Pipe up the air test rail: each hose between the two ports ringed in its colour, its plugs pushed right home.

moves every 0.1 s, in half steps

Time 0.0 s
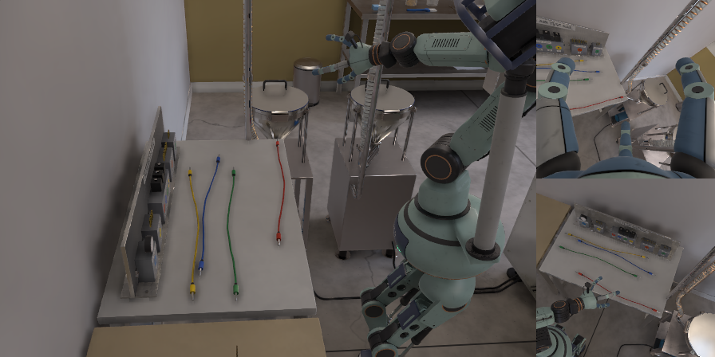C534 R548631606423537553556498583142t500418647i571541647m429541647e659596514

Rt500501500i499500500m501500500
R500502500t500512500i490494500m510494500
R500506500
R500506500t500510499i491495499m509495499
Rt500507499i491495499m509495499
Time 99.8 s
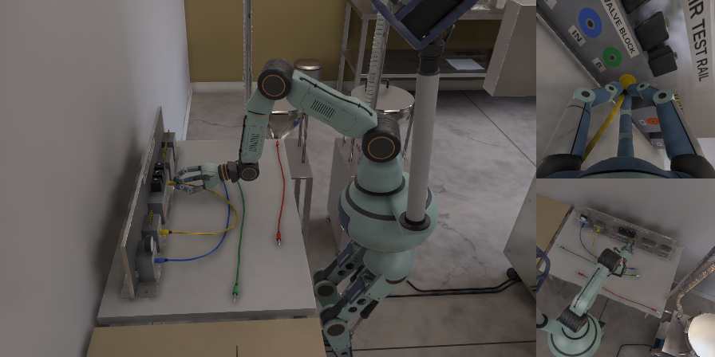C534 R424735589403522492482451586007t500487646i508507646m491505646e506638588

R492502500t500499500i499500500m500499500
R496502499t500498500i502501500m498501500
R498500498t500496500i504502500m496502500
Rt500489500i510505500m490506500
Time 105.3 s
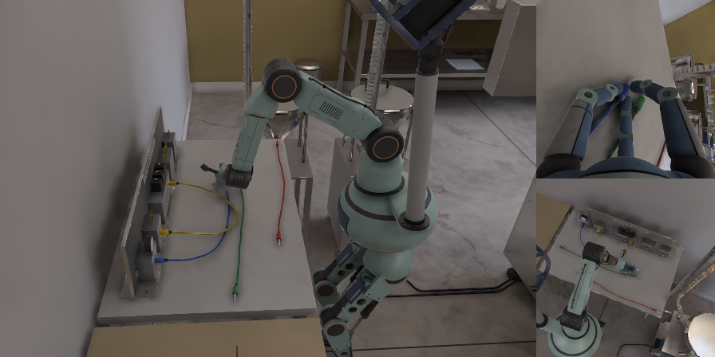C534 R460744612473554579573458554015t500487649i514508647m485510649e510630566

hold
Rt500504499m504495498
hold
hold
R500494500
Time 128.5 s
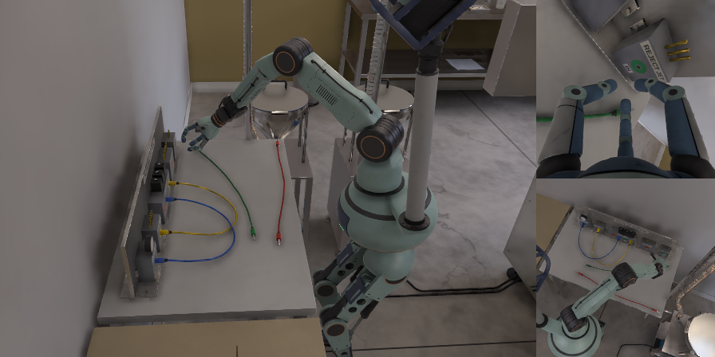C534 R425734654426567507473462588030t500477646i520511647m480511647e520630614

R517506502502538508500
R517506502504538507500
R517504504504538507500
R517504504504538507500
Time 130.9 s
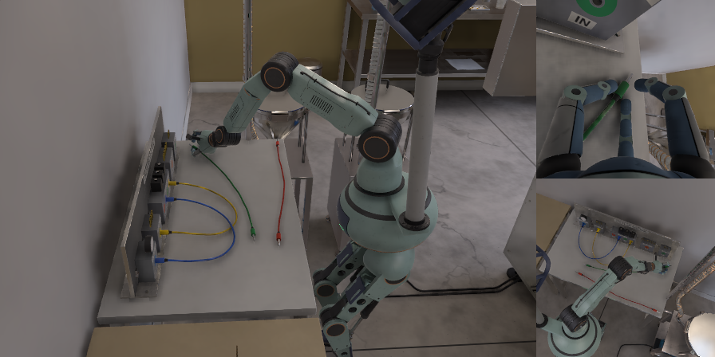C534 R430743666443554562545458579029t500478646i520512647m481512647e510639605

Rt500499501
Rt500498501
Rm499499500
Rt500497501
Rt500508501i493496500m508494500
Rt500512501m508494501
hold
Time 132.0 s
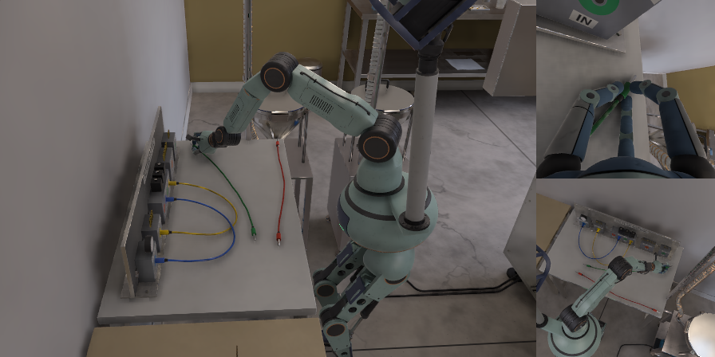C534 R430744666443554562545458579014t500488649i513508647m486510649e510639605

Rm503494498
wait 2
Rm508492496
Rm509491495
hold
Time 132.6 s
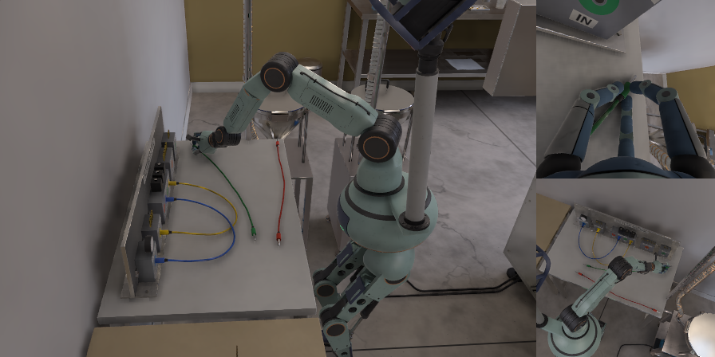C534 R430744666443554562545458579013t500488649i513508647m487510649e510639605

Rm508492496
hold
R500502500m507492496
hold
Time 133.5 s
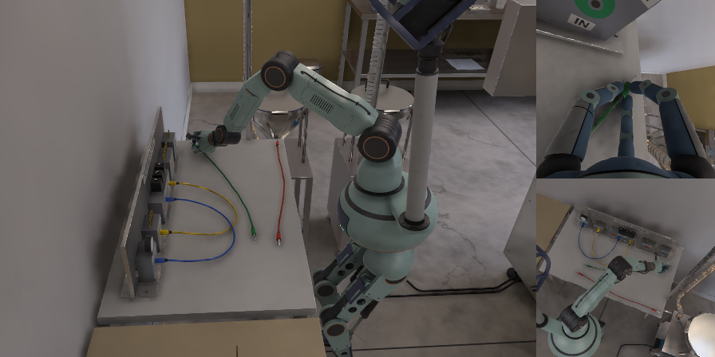C534 R430742666443555562545458579013t500488650i513508647m487510649e510638605

R500470500
R500478500
R500492500
hold
hold
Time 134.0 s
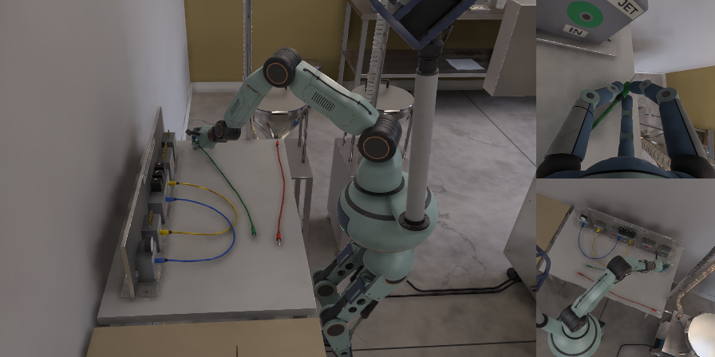C534 R430738666443555562545458579013t500488650i513508647m487510649e512635604

R500492498500492498500
R501484496500482498500
R505480493499472496500
R506480490499466496500
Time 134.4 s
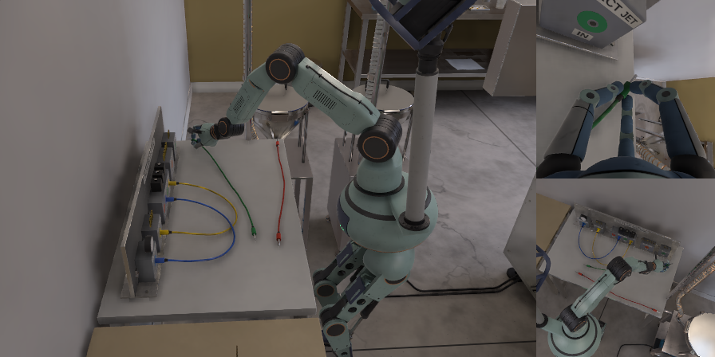C534 R430736665437556554534458584013t500488650i513508647m487510649e515631605

R507480486497462497500
R511486483497462495500
R512488481497462495500
R511492477497460495500
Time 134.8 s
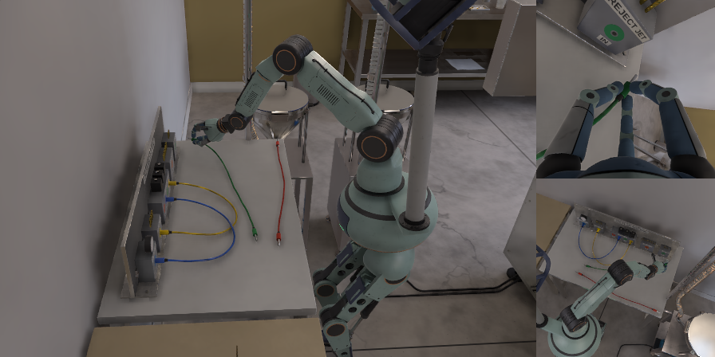C534 R432732661427559534509458590013t500487650i513508647m487510649e520626609

R505494478499460494500
R498498480499460494500
R489500480497460495500
R484502483497462495500
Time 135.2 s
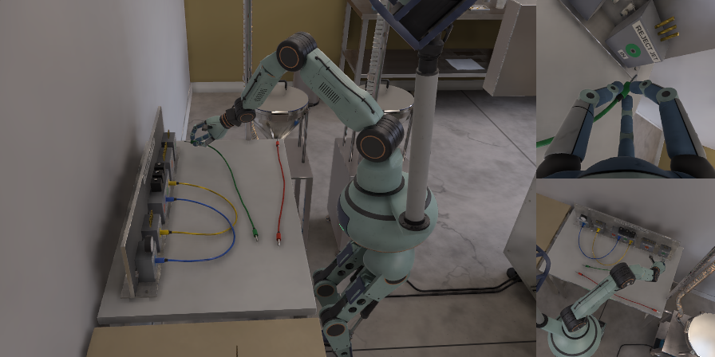C534 R431731656422562511481459589013t500487650i513508647m488510649e523626614

R478504484497462497500
R477506489499464496500
R482506494499472496500
R489506498499482496500
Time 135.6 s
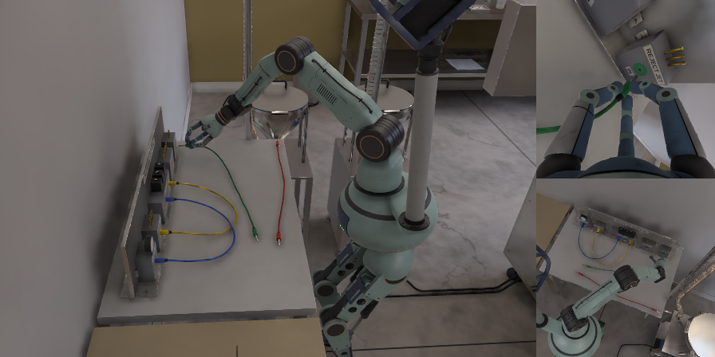C534 R427732653424564493460461583013t500487650i513508647m488510649e522631618

R494502499500490498500
R496502501500494500500
hold
R500500500
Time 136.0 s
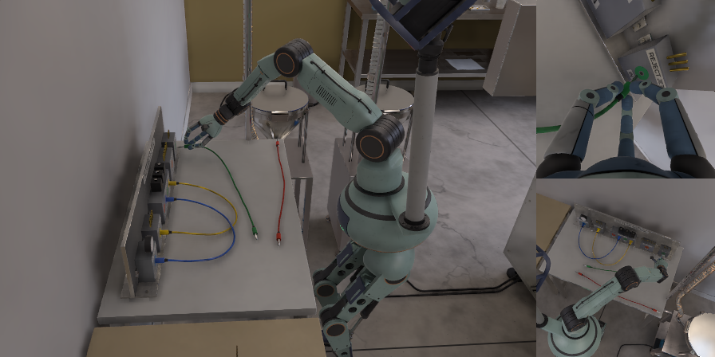C534 R426733653425565487453462580013t500487650i513508647m488510649e521633619

hold
hold
hold
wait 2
R496498501
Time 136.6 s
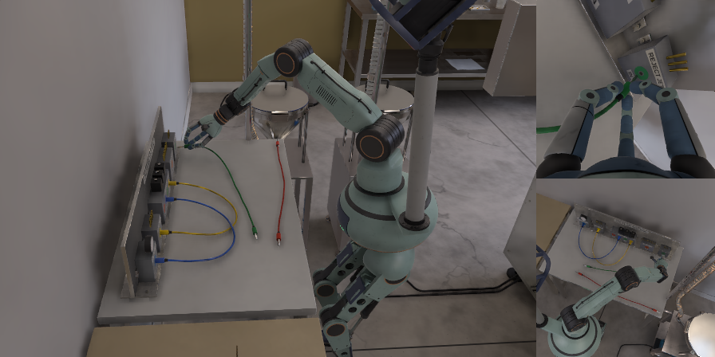C534 R426733652425565488454462580013t500487650i513508647m488510649e521633619

R492494502
R494496501
hold
R500500500
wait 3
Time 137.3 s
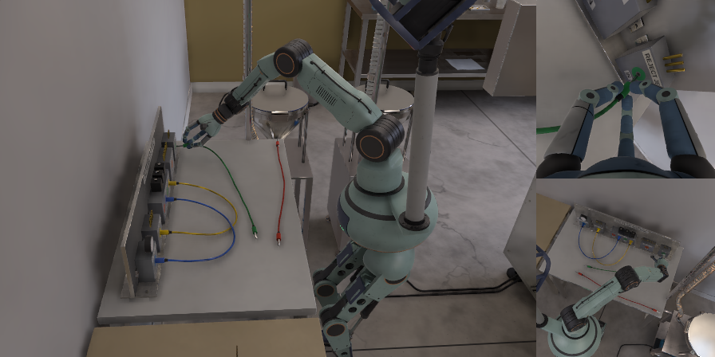C534 R425732653425565488454462580013t500487650i513508647m488510649e521633619

R496500501
R492500500
R491500498
R491500498
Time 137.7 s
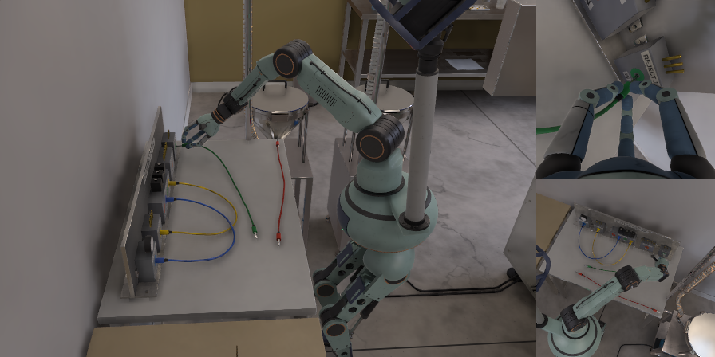C534 R424732653425565488454462580013t500487650i513508647m488510649e520634619

R491502498498502502500
R491502498499504504500
R491502498
R491502498500502502500
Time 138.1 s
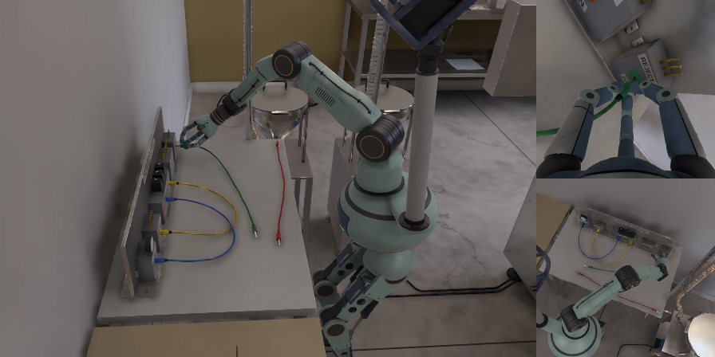C534 R422733652424564489456461581013t500487650i513508647m488510649e520635619

hold
hold
R496500501
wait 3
Rt500503499m503497498
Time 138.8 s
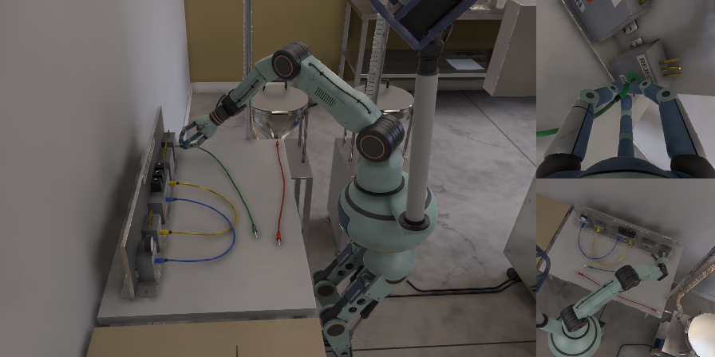C534 R421733652423563489456461581013t500487650i513508647m487509649e519635619

R496500499t500499500m501500500
R494500499t500498500i502501500m498501500
Rt500496500i504502500m496502500
Rt500488498i509505500m491504499
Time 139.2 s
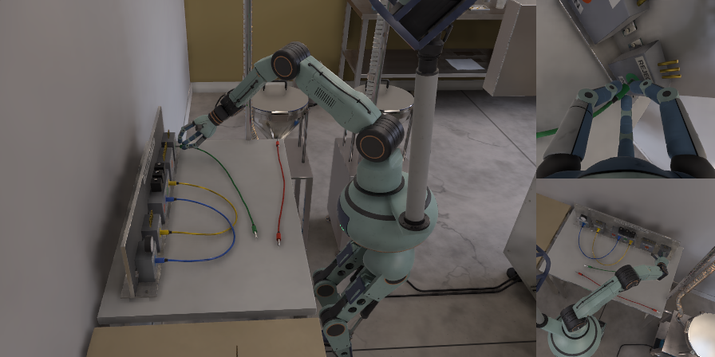C534 R420733652423563489456461581017t500485650i515508647m486510649e519635619

R500502500498500502500t500489497i507504500
R502504500498500509500t500495498i502502500m496501499
R506506501499502515500t500500499m500499499
R511508502499504523500t500502499
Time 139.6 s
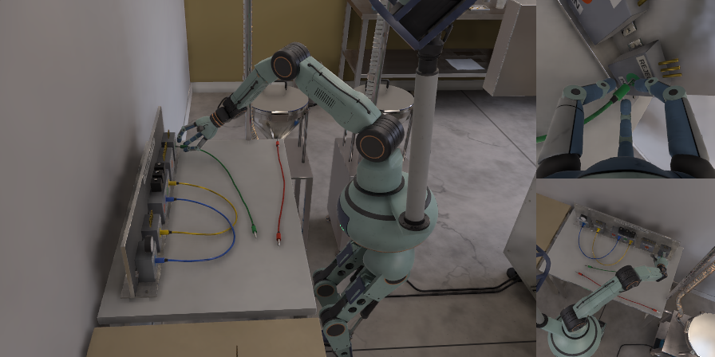C534 R420733652421560489458460582032t500476647i520512647m479512647e519636620

R511510502496504529500t500502499
R511512502495504532500
R513512501497504533500
R513512503497504531500
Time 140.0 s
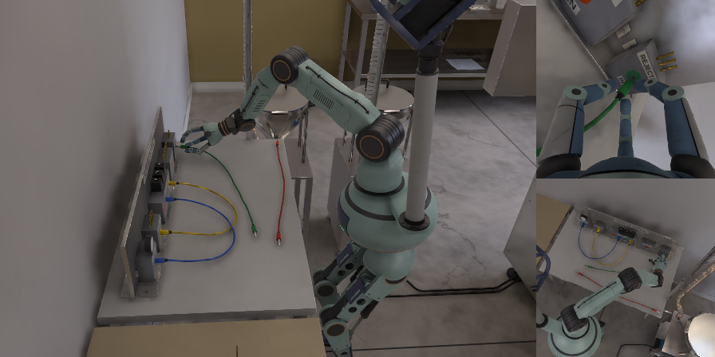C534 R423735652408539490472454584029t500478646i519511647m480511647e518641623

R511512504496504529500
R509508502497504523500
R506506501499502515500
R502502500500500508500
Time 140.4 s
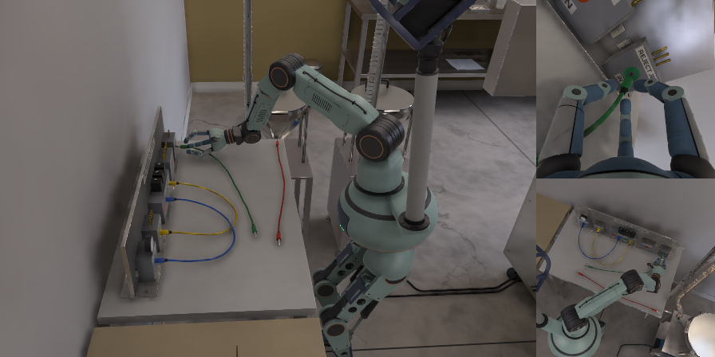C534 R425736653403523492482451585029t500478646i519511647m480511647e517648626

R500502498499500504500
hold
hold
hold
Rt500505500i496497500m505497500
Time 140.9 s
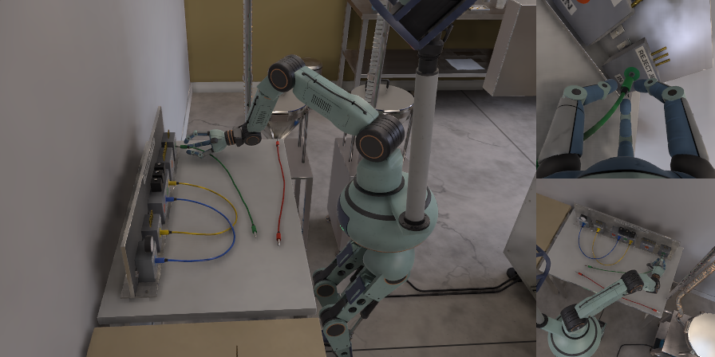C534 R425736653403521492483451586028t500478646i519511647m481511647e517649626

R498502498
Rt500505500i496497500m505497500
R498502498t500505500i496497500m505497500
Rt500505500i496497500m505497500
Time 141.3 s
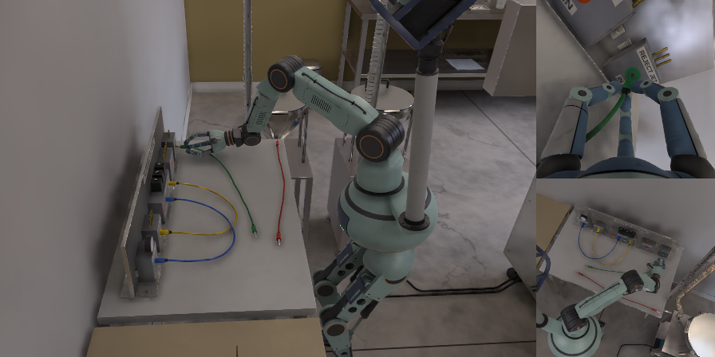C534 R424737653403521492483451586015t500485646i514508647m487508647e517649626

Rt500505500i498499500m505497500
Rt500503500i501501500m505497499
Rt500499500m506497500
R498496500t500506497i491494495m508495495
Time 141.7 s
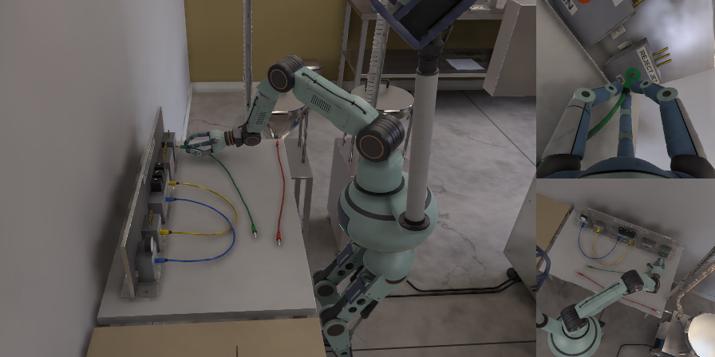C534 R424737653403521492483451586011t500486647i514508647m491505648e517649626

R496492501t500518490i477487486m521488485
R492492500t500524486i472484480m525485479
R487496499t500524485i472483478m525486478
R483498498t500526483i471481475m527484475
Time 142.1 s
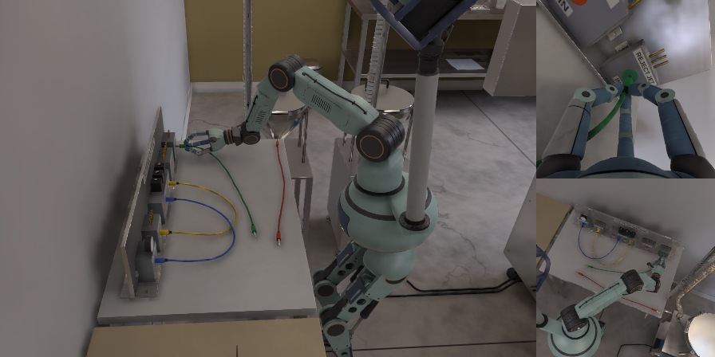C534 R423735653403521492483451586004t500488646i510507645m495503645e517649626

R477500497t500528481i468480471m530483471
R476502495t500529480i467479470m531482470
R474502493
R466502493m531483470
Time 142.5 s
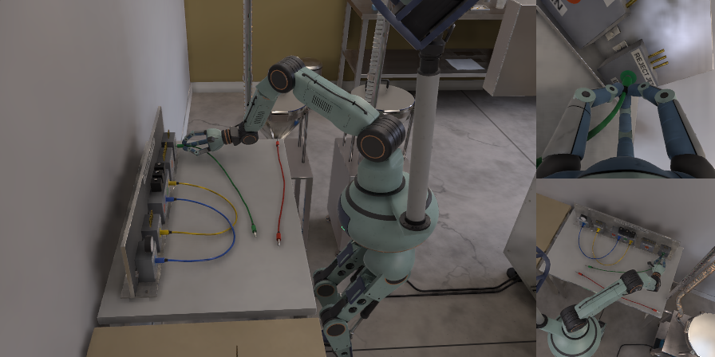C534 R421735653402521493483451586003t500488646i509507645m494502644e516650625

R464500494
R474500493
hold
hold
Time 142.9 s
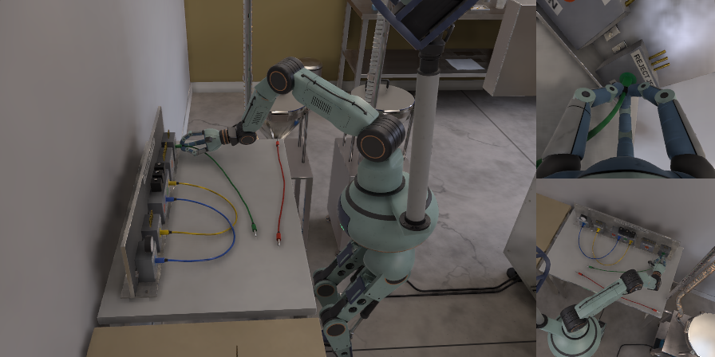C534 R420736653402521493483451586004t500488646i509507645m494502644e515650625

R484500493t500526482i471481474m528485474
R490500494t500512491i485489488m513493489
R497500495t500495499i504500499m493505500
R499500494t500489501i511504502m486509503
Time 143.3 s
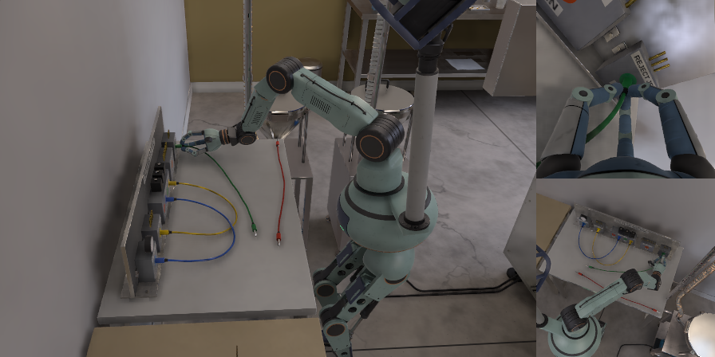C534 R419735653402521492483451586008t500486645i509508644m491504644e515650625

R501500496t500488502i514504503m485510504
Ri513504503m488508503
Rt500497501i505502501m496503501
Rt500501500i500501500
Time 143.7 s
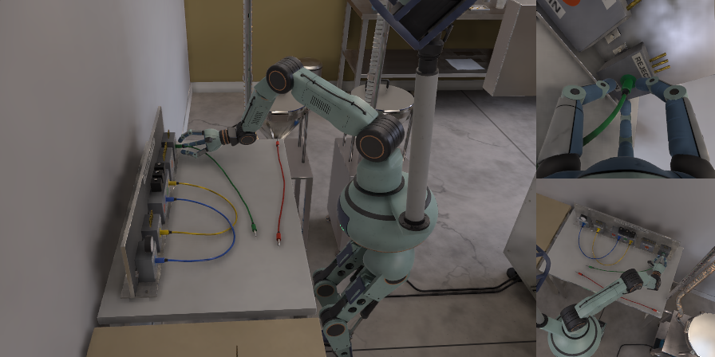C534 R420735652403521492483451586034t500476647i522512647m479513647e515650625

Rt500501500i498500500m501499500
Ri498499500
R502498500
R508482500500498500500
R516464500502492500500
R530448497503484497500
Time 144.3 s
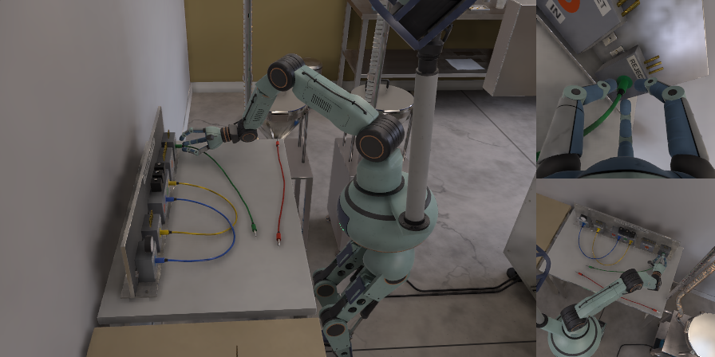C534 R421732652403521490480451585031t500477647i520511647m479512647e517646625

R541440489505476497500
R550454465505468495500
R555480441505464495500
R554494429507464494500
